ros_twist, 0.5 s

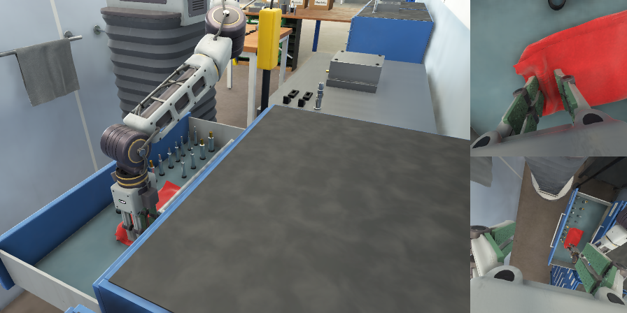R 424 75 626, 0 0 -100, 0 100 0, 112. L 676 390 23, 0 1 -100, -100 0 0, 31. Camera 1079 810 565, -77 -35 -52, -42 91 1

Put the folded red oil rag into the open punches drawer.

right_twist: {linear: {x: 0.000, y: 0.000, z: 0.000}, angular: {x: 0.00, y: 0.00, z: 0.00}}
right_gripper: {position: 0.112}
left_twist: {linear: {x: 0.022, y: 0.000, z: -0.001}, angular: {x: -0.01, y: -0.01, z: 0.00}}
left_gripper: {position: 0.050}
